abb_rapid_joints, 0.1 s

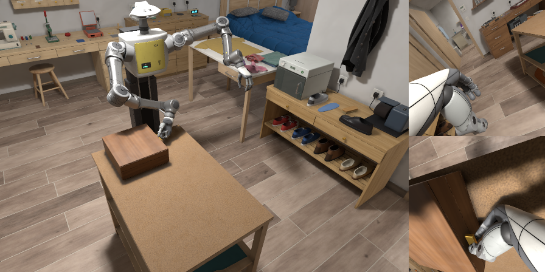R joints 66 35 -99 106 32 -107 -33, 618 -218 75, 63 -77 -2, 0 3 -100, 0, tips 17 39 134, 18 57 135, 7 49 68, -11 47 60. L joints 41 103 -68 122 42 -30 73, 564 498 192, 9 -6 -99, -99 -9 -9, 50, tips 13 -18 134, 25 -83 136, 7 -83 135, -11 -84 131. Torso joints 725. Base. Camera 1834 -769 1054, -65 48 -59, 58 82 2
T_ROB_R: MoveAbsJ [65.6,34.5,-99.5,106.0,31.7,-107.1,-33.1], vmax, fine, tool0;
T_ROB_R: g_MoveTo 0.0;
T_ROB_R: Set_thumb [16.6,38.7,134.0];
T_ROB_R: Set_index [17.8,57.2,135.2];
T_ROB_R: Set_middle [7.1,48.8,67.6];
T_ROB_R: Set_ring [-11.2,47.1,60.1];
T_ROB_L: MoveAbsJ [41.1,103.0,-67.9,121.8,41.9,-30.0,73.0], vmax, fine, tool0;
T_ROB_L: g_MoveTo 49.6;
T_ROB_L: Set_thumb [13.2,-17.6,134.1];
T_ROB_L: Set_index [24.7,-83.5,135.6];
T_ROB_L: Set_middle [6.6,-83.3,135.5];
T_ROB_L: Set_ring [-11.3,-84.3,131.4];
Set_torso [724.8];
Set_base [0.0,0.0,0.0];

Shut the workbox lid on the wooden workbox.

T_ROB_R: MoveAbsJ [65.7,34.6,-99.4,106.0,31.9,-107.2,-33.2], vmax, fine, tool0;
T_ROB_R: Set_thumb [19.7,59.3,126.8];
T_ROB_R: Set_index [20.8,40.4,128.2];
T_ROB_R: Set_middle [7.1,48.7,67.5];
T_ROB_R: Set_ring [-11.1,47.2,60.1];
T_ROB_L: MoveAbsJ [41.1,103.0,-67.9,121.8,41.9,-30.0,72.9], vmax, fine, tool0;
T_ROB_L: g_MoveTo 49.9;
T_ROB_L: Set_thumb [12.8,-17.5,134.0];
T_ROB_L: Set_index [25.5,-83.3,135.4];
T_ROB_L: Set_middle [6.5,-83.8,135.9];
